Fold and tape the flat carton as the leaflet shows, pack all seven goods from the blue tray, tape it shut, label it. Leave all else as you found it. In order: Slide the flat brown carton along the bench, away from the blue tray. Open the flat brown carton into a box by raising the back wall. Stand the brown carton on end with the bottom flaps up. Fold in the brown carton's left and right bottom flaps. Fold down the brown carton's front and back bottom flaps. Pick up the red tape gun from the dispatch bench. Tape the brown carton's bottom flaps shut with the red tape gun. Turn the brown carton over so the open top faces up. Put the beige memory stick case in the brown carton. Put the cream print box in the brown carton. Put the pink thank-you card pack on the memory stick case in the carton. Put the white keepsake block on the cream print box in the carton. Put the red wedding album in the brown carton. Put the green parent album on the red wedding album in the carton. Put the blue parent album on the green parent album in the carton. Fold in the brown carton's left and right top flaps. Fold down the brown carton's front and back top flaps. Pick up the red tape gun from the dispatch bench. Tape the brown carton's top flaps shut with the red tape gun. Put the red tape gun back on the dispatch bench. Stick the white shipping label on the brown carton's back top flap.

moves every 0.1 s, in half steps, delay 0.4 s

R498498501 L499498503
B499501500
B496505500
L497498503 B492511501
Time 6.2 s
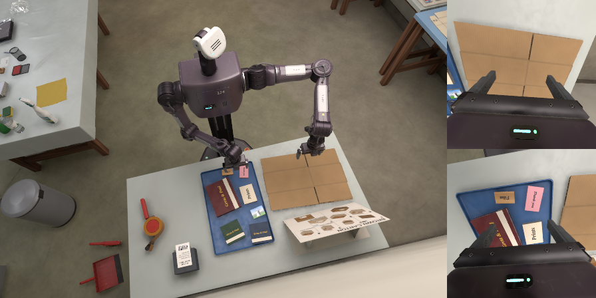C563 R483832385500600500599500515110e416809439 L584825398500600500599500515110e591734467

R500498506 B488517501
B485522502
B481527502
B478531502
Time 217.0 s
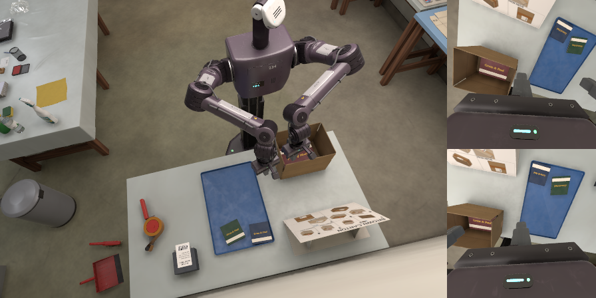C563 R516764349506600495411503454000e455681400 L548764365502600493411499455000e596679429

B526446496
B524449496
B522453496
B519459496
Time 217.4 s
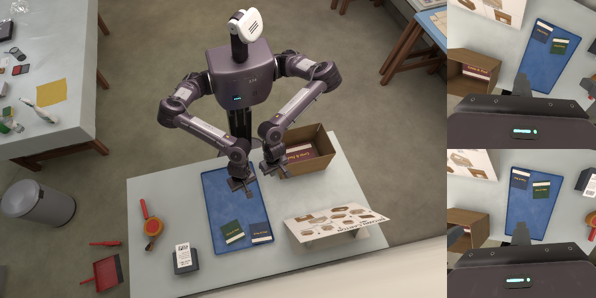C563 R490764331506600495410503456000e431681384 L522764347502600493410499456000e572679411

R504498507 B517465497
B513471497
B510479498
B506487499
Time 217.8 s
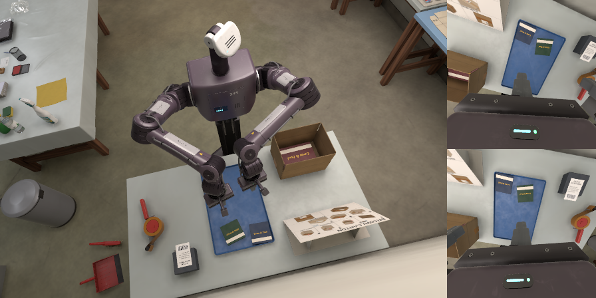C563 R468764317506600495410503457000e409681370 L501764332502600493410499457000e551679395

hold
hold
hold
hold
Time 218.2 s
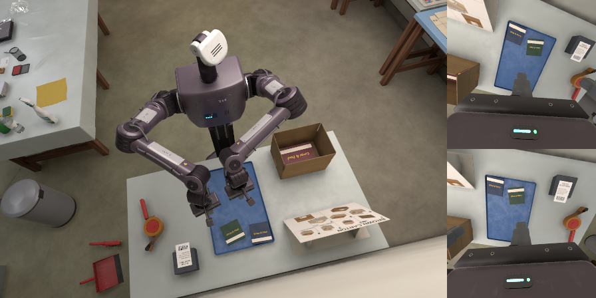C563 R456764309506600495410503458000e397681362 L489764324502600493409499458000e539678385

hold
hold
R496502501 L498502501
R501510504e508514497 L501510504e497514497
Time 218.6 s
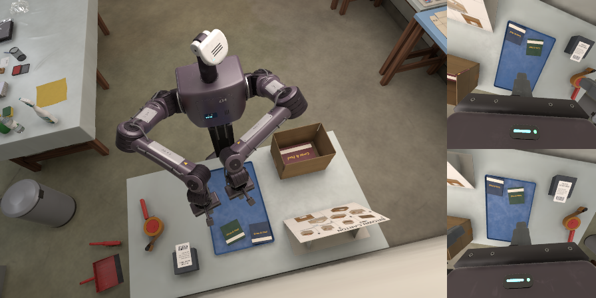C563 R458764310505600495410503457000e396681361 L490764325502600493409498458000e538678385

R504522505e508528497 L502522506e497528497
R504534505e508540497 L504534505e496540495
R501544504e507546496 L503546503e496546495
R499550503e507548496 L501550502e496548495
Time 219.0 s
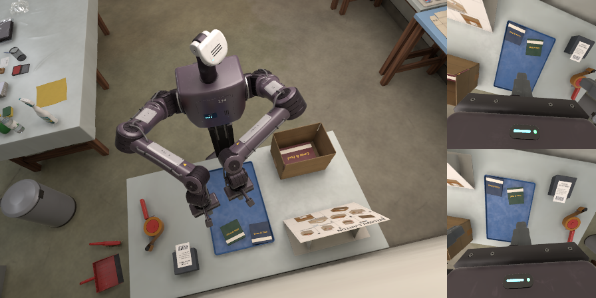C563 R456765309506600495409503458000e396681361 L489765324502600493409499458000e538679384

R499546503e507548496 L499546503e496548495
R501540504e505544496 L499540503e497546497
R501536504e506542498 L499538504e497542497
R499536504e508542497 L501536504e495542498
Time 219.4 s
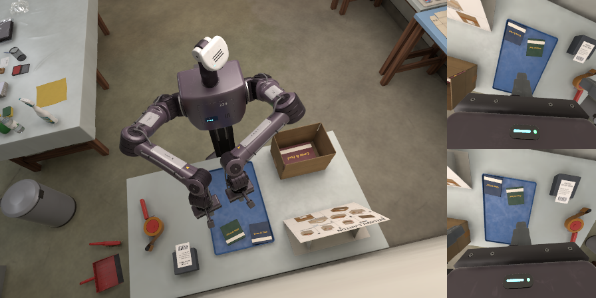C563 R457774309505600495409503458000e396689361 L490774324502600493409499458000e538686384

R501538504e508544497 L501538504e495544498
R501540504e508544497 L501540504e497544497
R501538502e508542497 L501538502e497544497
R499536503e508542497 L501536502e495542498
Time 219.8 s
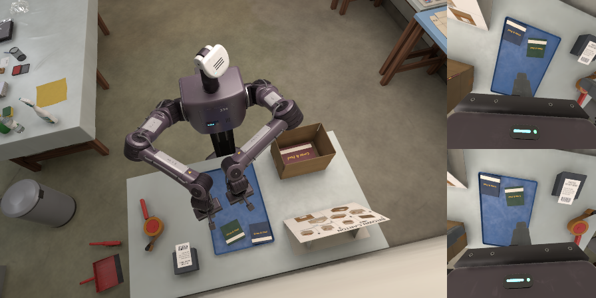C563 R457783309506600495409503458000e396698360 L489784324502600493409499458000e538696384

R501534502e506542498 L499536504e495542498
R501530504e506540500 L499530504e496540499
R499518504e508528499 L501518504e496528499
hold
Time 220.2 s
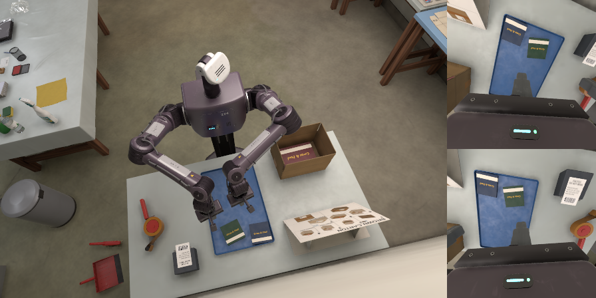C563 R457792309506600495409503458000e396707360 L490793324502600493409499458000e538705384

hold
hold
hold
L501500502
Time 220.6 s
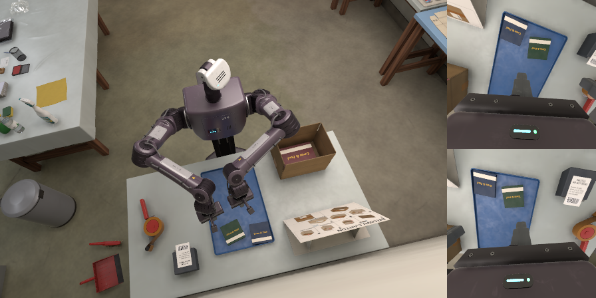C563 R457798309506600495410503458000e396715361 L489798324502600493409499458000e538712384

R501518497 L501516497
R501560485 L501560485
R500596475 L500598475
R500610468 L500610468
R500610468498500501500 L500608468
